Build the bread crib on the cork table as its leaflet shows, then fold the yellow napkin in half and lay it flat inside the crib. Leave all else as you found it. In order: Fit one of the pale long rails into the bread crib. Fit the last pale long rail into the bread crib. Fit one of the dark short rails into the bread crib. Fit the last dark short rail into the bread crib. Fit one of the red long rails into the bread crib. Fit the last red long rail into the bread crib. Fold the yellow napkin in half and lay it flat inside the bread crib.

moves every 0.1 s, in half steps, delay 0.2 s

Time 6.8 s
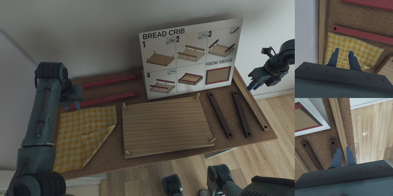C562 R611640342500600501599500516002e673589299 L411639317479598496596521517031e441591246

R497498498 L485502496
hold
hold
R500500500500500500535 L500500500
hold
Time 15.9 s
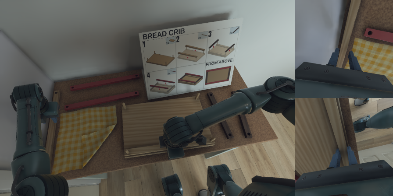C562 R518656284500600500513500401021e590596307 L391652309474596495595527517031e441595246

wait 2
R500502500500500500514 L495508496
L489518494
L491528496
L496530499
L498526499
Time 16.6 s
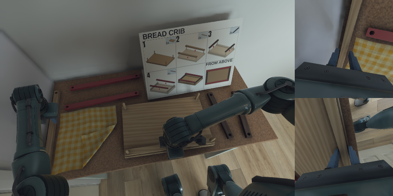C562 R518656284500600500513500401035e590596307 L390655309474596495595527517031e442597247

R500496500 L500520500503500500469
R502482501 L500512500
R503466502 L500504500500500500500
R515446507
R527436513500496500500
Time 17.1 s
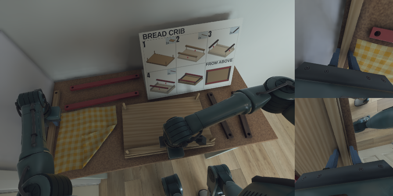C562 R519652284500600500513500401035e590594307 L390660308474596496595526517023e442599247

R537446518501484498500
R547464521502470494500 L500500500
R556478525502464494500 L500488500
R564486529502464494500 L502468501
R571492529502464494500 L507438500
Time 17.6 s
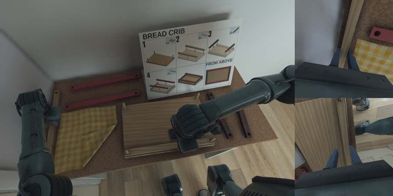C562 R528640288502600502528501404035e600587312 L390660308474596496595526517023e442598247

R574496532502464494500 L516420499500502500500e489464479
R573498533502464494500 L533424500500508500500
R573498533502464494500 L548442499498516499500
R573498533502464494500 L563460500500526497500
R571498532504464495500 L574474502500532497500
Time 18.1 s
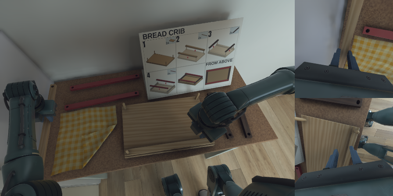C562 R548638296505600505559501419035e619585316 L395643309474596497596527513022e439591241

R571500532504464495500 L587486501498536496500
R573500533504464495500 L594494502498536496500
R573502533505464496500 L596498500498536496500
R571502532504464498500 L597498501498534496500
R571502532504464498500 L598498504500534497500
